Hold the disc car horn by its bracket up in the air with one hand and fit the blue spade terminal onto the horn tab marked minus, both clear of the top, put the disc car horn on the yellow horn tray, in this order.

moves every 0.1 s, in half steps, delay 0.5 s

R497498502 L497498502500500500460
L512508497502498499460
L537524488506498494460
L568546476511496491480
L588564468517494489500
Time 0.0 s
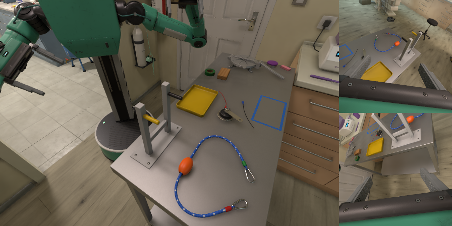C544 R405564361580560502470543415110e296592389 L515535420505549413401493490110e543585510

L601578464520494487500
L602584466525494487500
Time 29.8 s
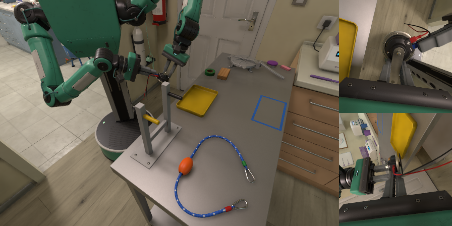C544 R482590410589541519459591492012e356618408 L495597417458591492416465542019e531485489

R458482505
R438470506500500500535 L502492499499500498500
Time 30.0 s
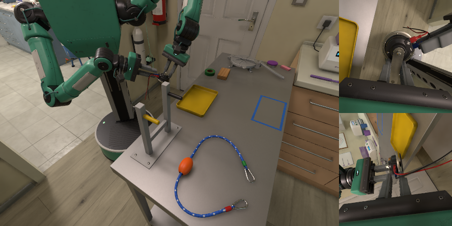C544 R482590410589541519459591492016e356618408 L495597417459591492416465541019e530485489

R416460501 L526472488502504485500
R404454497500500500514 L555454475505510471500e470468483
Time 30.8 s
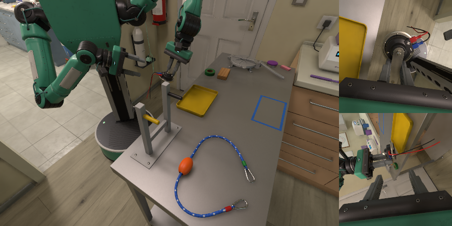C544 R465582410589541519460591492060e345619405 L501593414468595495414473544019e527480488

hold
hold
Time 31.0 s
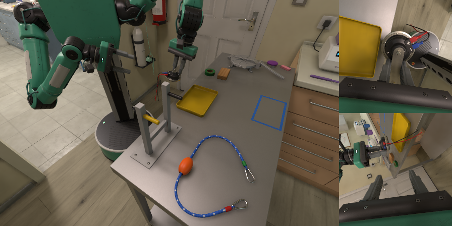C544 R455578409589541518460591492060e338618403 L509589410482598498413485547019e526480486

hold
hold
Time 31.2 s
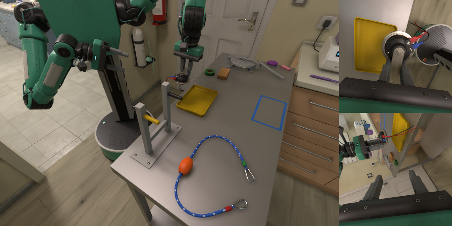C544 R451576408589541519460591492060e335617402 L518590406495600500414496551019e528483482

L498500501
R498498501
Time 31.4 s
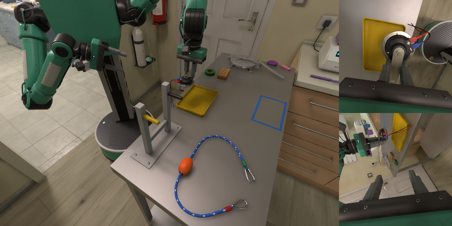C544 R450576408589541519460591492060e335617401 L521591404500600500415500552019e529484481

hold
hold
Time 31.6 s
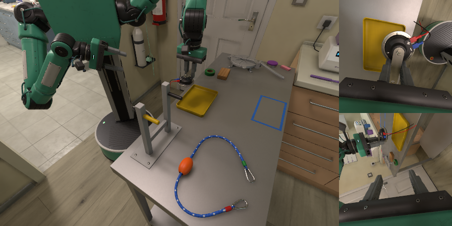C544 R450575408589541519460591492060e335617401 L521591404500600500415500552019e529484481

L521532503
L545566504
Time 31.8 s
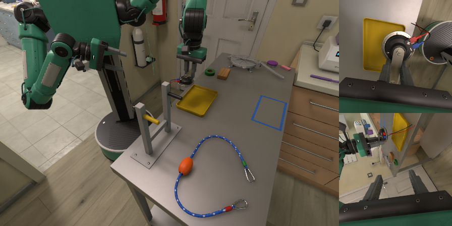C544 R450575408589541519460591492060e335617401 L521591404500600500415500552019e529484481

L556586507
L554582506
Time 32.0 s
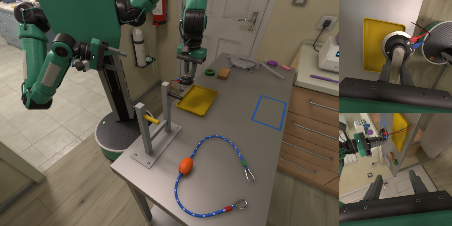C544 R450575408589541519460591492060e335617401 L521591404500600500415500552019e529484481

L540576508
L527564504
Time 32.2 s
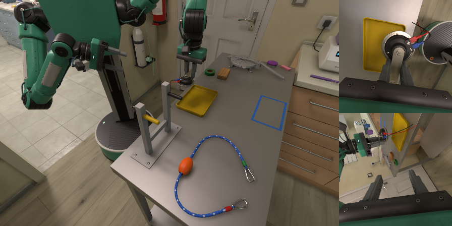C544 R450575408589541519460591492060e335617401 L521591404500600500415500552019e529484481

L511542502
L501524502
